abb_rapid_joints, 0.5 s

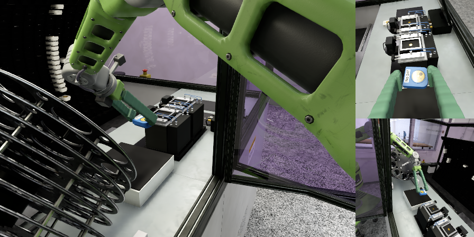R joints -20 59 65 121 -50 100, 915 83 203, 53 -50 -69, -69 -73 0, 61. Torso joints 116. Camera 101 229 547, 87 -30 -40, -33 -95 -1
MoveAbsJ [-19.7,58.6,64.6,121.4,-49.5,100.3], vmax, fine, tool0;
g_MoveTo 60.8;
Set_torso [116.2];

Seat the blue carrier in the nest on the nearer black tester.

MoveAbsJ [-14.6,55.7,65.4,121.6,-41.3,90.0], vmax, fine, tool0;
g_MoveTo 51.3;
